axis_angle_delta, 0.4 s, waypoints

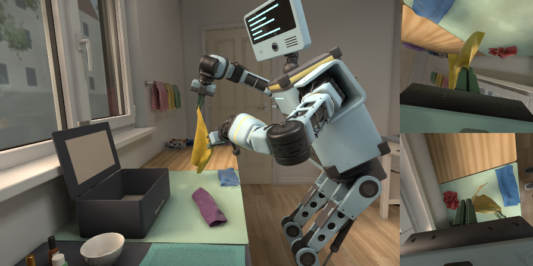R 542 -20 357, 32 -27 -91, -94 -1 -33, 2. L 486 86 180, 55 -68 -49, 77 64 0, 3. Base. Camera 396 1146 389, 12 -98 -14, -99 -12 -5

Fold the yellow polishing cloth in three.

right position: 0.2 -0.1 0.5; rotation: 0.57 -0.75 -0.33 1.2; gripper: 0.0
left position: 0.4 -1.3 -0.7; rotation: 0.80 0.60 0.02 2.7
base: 0.0 0.0 0.0
